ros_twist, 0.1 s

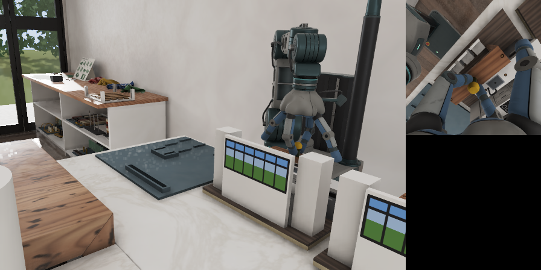R 393 222 134, 0 0 -100, 100 1 0, 12, tips 0 -15 158, 111 0 148, 0 16 158, -111 0 148. Base. Camera 1131 688 404, -63 -73 -28, -76 65 3

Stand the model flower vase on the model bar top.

twist: {linear: {x: 0.000, y: 0.000, z: 0.000}, angular: {x: 0.00, y: 0.00, z: 0.00}}
gripper: {position: 0.012}
thumb: {thumb_x: 0.000, thumb_y: -0.020, thumb_z: 0.005}
index: {index_x: 0.000, index_y: 0.000, index_z: 0.000}
middle: {middle_x: 0.000, middle_y: 0.026, middle_z: 0.006}
ring: {ring_x: 0.000, ring_y: 0.000, ring_z: 0.000}
cmd_vel: {linear: {x: 0.000, y: 0.000}, angular: {z: 0.00}}
